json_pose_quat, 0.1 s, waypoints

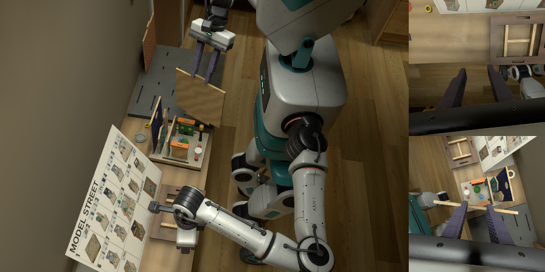R 340 -31 348, 17 28 -94, 86 -51 0, 39. L 360 440 158, 0 0 -100, 0 -100 0, 45. Base. Camera 360 806 1207, -3 -57 -82, -100 -3 6
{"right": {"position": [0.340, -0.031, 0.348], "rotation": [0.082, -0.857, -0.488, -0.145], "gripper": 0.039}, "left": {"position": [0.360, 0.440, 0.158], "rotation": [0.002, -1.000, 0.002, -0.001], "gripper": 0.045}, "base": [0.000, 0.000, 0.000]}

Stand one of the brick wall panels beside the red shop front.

{"right": {"position": [0.357, 0.065, 0.346], "rotation": [0.100, -0.795, -0.583, -0.138], "gripper": 0.029}, "left": {"position": [0.359, 0.440, 0.158], "rotation": [0.000, -1.000, -0.001, 0.000]}}
